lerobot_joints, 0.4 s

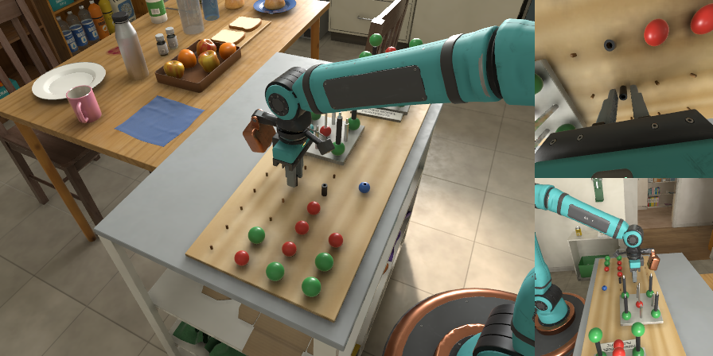R joints 11 -2 117 0 64 -11, 594 -100 35, 0 0 -100, 0 100 0, 23. Camera 288 502 689, 39 -61 -69, -88 -47 -7
{"j1.pos": 10.7, "j2.pos": -1.9, "j3.pos": 117.4, "j4.pos": 0.3, "j5.pos": 64.4, "j6.pos": -10.6, "grip.pos": 21}

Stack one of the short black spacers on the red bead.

{"j1.pos": 10.5, "j2.pos": -2.1, "j3.pos": 117.5, "j4.pos": -0.1, "j5.pos": 64.1, "j6.pos": -10.2, "grip.pos": 0}
